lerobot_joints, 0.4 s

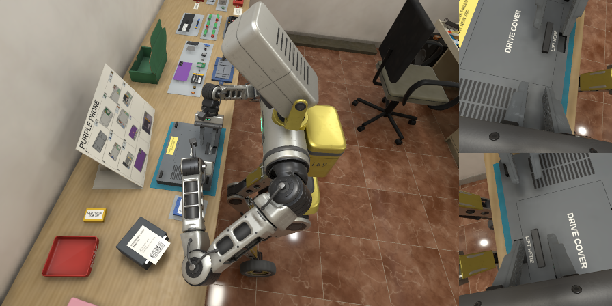R joints 3 40 -13 138 -112 94 -35, 289 -137 71, 5 53 -85, 100 -10 0, 34. L joints 56 34 -77 123 -109 64 -14, 306 -29 69, -6 -58 -81, -100 10 1, 22. Torso joints 392. Base. Camera 236 531 951, -4 -58 -82, -100 -2 6
{"right_j1.pos": 3.1, "right_j2.pos": 40.3, "right_j3.pos": -12.9, "right_j4.pos": 137.6, "right_j5.pos": -111.7, "right_j6.pos": 94.4, "right_j7.pos": -34.8, "right_grip.pos": 30, "left_j1.pos": 55.9, "left_j2.pos": 34.4, "left_j3.pos": -76.5, "left_j4.pos": 122.5, "left_j5.pos": -108.5, "left_j6.pos": 63.8, "left_j7.pos": -14.2, "left_grip.pos": 20, "t1.pos": 392.1, "forward.pos": 0.0, "left.pos": 0.0, "turn_left.pos": 0.0}

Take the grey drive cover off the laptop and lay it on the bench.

{"right_j1.pos": 1.4, "right_j2.pos": 40.3, "right_j3.pos": -14.0, "right_j4.pos": 136.5, "right_j5.pos": -113.4, "right_j6.pos": 92.5, "right_j7.pos": -37.0, "right_grip.pos": 30, "left_j1.pos": 54.4, "left_j2.pos": 34.9, "left_j3.pos": -77.4, "left_j4.pos": 121.9, "left_j5.pos": -110.4, "left_j6.pos": 62.3, "left_j7.pos": -15.4, "left_grip.pos": 20, "t1.pos": 392.1, "forward.pos": -0.2, "left.pos": 0.0, "turn_left.pos": 0.0}
